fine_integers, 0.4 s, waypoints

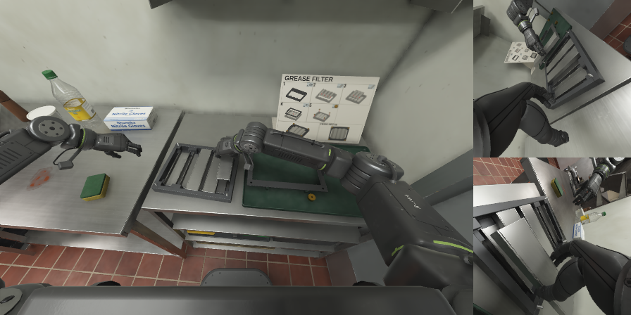R 529 38 98, 40 -6 -91, 14 99 -1, 45, tips 12 10 105, 20 67 105, 5 67 105, -8 35 48, -18 34 43. L 502 393 137, 33 9 -94, -25 97 0, 54, tips 12 -6 105, 20 -72 105, 5 -72 105, -9 -34 56, -18 -33 50. Base. Head 0 50. Camera 131 2 573, 63 0 -77, 0 -100 0
52853,3797,9773,1849,27171,-485,4466,1231,1000,10452,1985,6731,10517,480,6720,10521,-796,3466,4777,-1779,3385,4311,50202,39340,13660,-3566,27731,658,5356,1235,-590,10475,1973,-7211,10539,494,-7201,10511,-862,-3410,5564,-1814,-3259,4994,0,0,0,4,8801

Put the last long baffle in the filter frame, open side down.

52774,17213,10077,2052,26914,-476,2969,1312,3346,10040,1891,5591,10356,516,5476,10150,-896,3566,4677,-1779,3485,4311,50199,39347,13650,-3562,27730,655,5336,1232,-611,10477,1968,-7248,10535,496,-7256,10507,-867,-3379,5492,-1791,-3260,4995,-16,27,1,11,8798
